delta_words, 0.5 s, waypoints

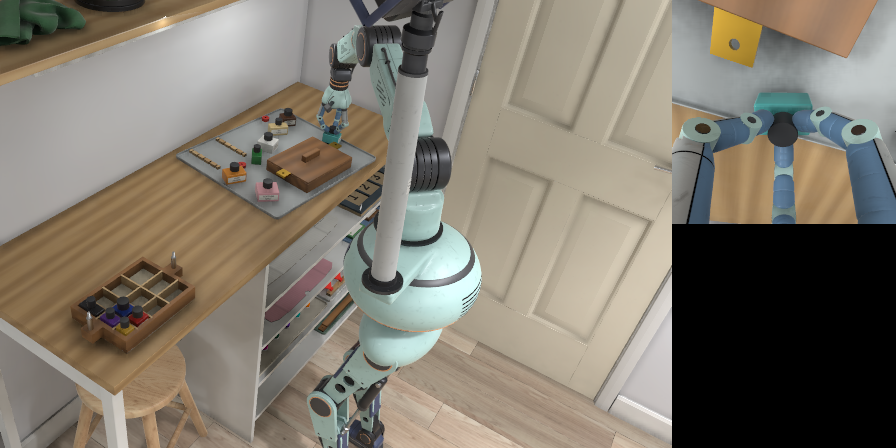R 128 1058 1897, 0 100 1, -65 0 76, 20, tips 0 -18 145, 15 8 145, -16 9 144. Base. Camera 1115, 8 60 79, 99 -13 0

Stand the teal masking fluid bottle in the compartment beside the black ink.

R left 21 up 79 near 35 tipaway 0 close 15t500514494i482490489m517490491 B500500500
